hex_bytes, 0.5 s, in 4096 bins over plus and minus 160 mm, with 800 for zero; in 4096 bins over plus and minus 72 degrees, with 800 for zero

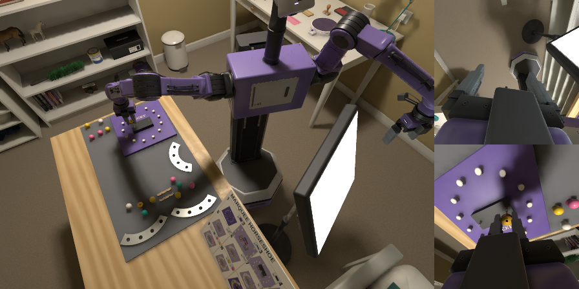R -474 963 812, 0 100 0, -97 0 -23, 23. L 658 754 531, 0 100 0, -98 0 -19, 94. Base. Camera 1060, -2 83 56, 100 3 0

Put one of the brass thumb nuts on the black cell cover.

8097F686E80280180DFF5800800800800800800000800800800
